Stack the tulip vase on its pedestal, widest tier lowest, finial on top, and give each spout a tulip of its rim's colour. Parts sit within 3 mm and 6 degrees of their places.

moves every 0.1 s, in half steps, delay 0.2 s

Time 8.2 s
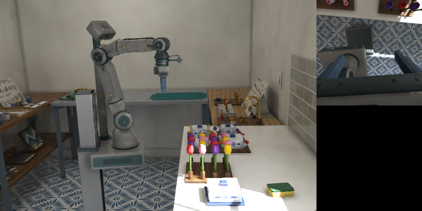C512 R506572669500600500504500400110e426525704

hold
B497500498
B489500494
B478500487
B467501481
B457501475
B449501472
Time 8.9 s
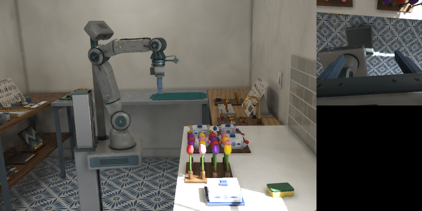C512 R499573667500600500502500400110e422525704

B442502469
R497500499 B437502464
B434502463
B434502464
B434502464
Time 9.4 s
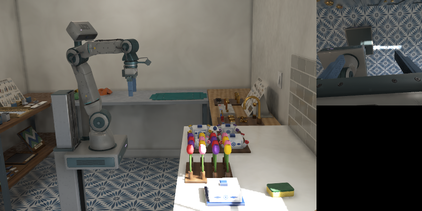C512 R462573660500600500490500401110e392525705

B437502465
B441502467
B448502471
B455501476
B464501482
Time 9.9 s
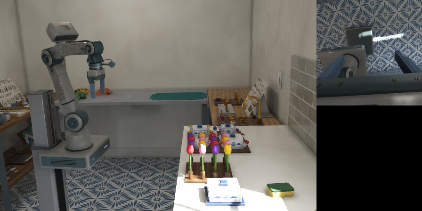C512 R421572657500600500477500403110e357525711

R503500501 B474501486
B486501492
B498501496
B511500491
B526500477
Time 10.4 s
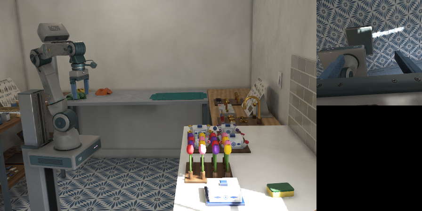C512 R403572658500600500471500404110e340525716

B539499462
B550498451
B557497445
R501500497 B559497444
B557497446
